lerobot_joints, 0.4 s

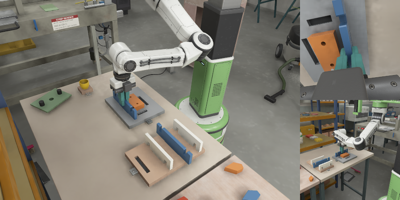R joints -120 61 97 113 -61 -96 -100, 535 300 57, 0 0 -100, 96 28 0, 11. Torso joints 531. Base. Camera 690 1096 681, -26 -75 -61, -95 32 1
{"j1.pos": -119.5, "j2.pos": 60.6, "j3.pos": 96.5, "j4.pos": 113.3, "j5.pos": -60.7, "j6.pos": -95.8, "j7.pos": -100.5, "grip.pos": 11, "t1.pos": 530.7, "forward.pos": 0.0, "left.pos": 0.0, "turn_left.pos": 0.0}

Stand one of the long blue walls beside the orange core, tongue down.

{"j1.pos": -119.6, "j2.pos": 60.2, "j3.pos": 96.8, "j4.pos": 112.9, "j5.pos": -60.2, "j6.pos": -95.6, "j7.pos": -100.2, "grip.pos": 6, "t1.pos": 529.8, "forward.pos": 0.0, "left.pos": 0.0, "turn_left.pos": 0.0}
